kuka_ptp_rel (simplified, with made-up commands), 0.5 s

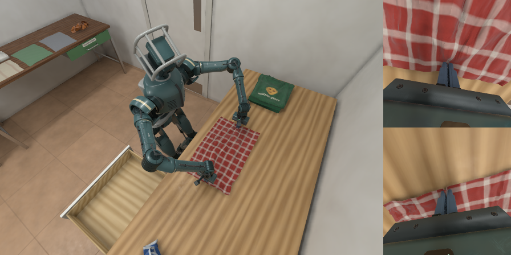R joints 96 42 -124 87 98 -61 132, 498 -261 814, -1 0 -100, -100 0 1, 3. L joints 96 38 -123 89 96 -60 -42, 494 223 814, 0 -1 -100, -100 0 0, 2. Torso joints 376. Base. Camera 646 -590 1902, -34 46 -82, 84 55 -4

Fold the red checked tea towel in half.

R: PTP_REL {A1 3.68, A2 1.87, A3 1.49, A4 2.60, A5 0.78, A6 -3.75, A7 0.28}
R: GRIP(1.5)
L: PTP_REL {A1 3.06, A2 0.84, A3 2.12, A4 0.21, A5 2.16, A6 -4.21, A7 -1.42}
